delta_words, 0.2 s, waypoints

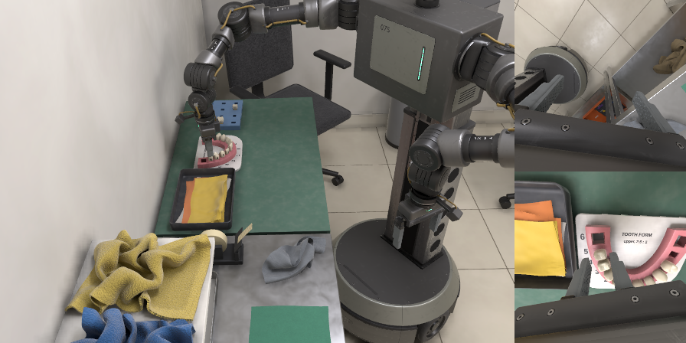R -215 1022 1395, 0 100 0, -25 0 97, 30. L 361 947 894, 0 100 1, -89 0 -45, 108. Base. Camera 1096, -3 63 78, 100 5 0

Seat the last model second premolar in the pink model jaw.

R up 13 tipaway 0 L right 1 up 1 ccw 1 B500500500
